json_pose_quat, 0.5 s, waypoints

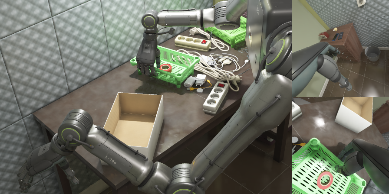R 475 -588 80, -16 -36 -92, 36 85 -39, 24, tips 18 35 148, 25 78 149, 5 76 149, -15 77 145, -33 80 130. L 729 265 285, 0 0 -100, -100 0 0, 114, tips 18 13 147, 25 -124 148, 5 -124 149, -15 -125 145, -33 -123 122. Camera 327 1128 1251, 10 -79 -61, -100 -6 -8
{"right": {"position": [0.475, -0.588, 0.080], "rotation": [0.042, -0.196, -0.960, 0.194], "gripper": 0.024, "thumb": [0.018, 0.035, 0.148], "index": [0.025, 0.078, 0.149], "middle": [0.005, 0.076, 0.149], "ring": [-0.015, 0.077, 0.145], "little": [-0.033, 0.080, 0.130]}, "left": {"position": [0.729, 0.265, 0.285], "rotation": [0.000, -0.707, 0.707, 0.001], "gripper": 0.114, "thumb": [0.018, 0.013, 0.147], "index": [0.025, -0.124, 0.148], "middle": [0.005, -0.124, 0.149], "ring": [-0.015, -0.125, 0.145], "little": [-0.033, -0.123, 0.122]}}

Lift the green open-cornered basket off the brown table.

{"right": {"position": [0.472, -0.591, 0.058], "rotation": [0.039, -0.196, -0.960, 0.196], "gripper": 0.020, "thumb": [0.017, 0.037, 0.148], "index": [0.025, 0.074, 0.149], "middle": [0.005, 0.075, 0.149], "ring": [-0.015, 0.075, 0.145], "little": [-0.033, 0.078, 0.130]}}
